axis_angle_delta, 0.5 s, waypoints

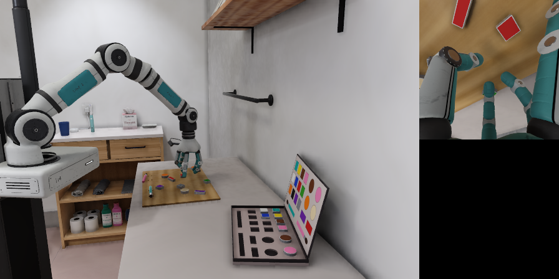R 460 473 58, 0 0 -100, 96 29 0, 38, tips 0 -27 146, 105 -34 136, 16 22 147, -16 22 147, -110 -35 132. Base. Camera 717 -851 474, -12 97 -20, 99 12 -2

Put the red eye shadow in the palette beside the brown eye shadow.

position: -3.9 4.3 -0.3; rotation: 0.02 0.07 1.00 2.3; gripper: 3.8; thumb: 0.0 0.0 0.1; index: 0.4 -0.1 -0.4; middle: -0.1 0.0 0.0; ring: 0.0 0.0 0.0; little: -0.4 -0.1 -0.4
base: 0.0 0.0 0.0
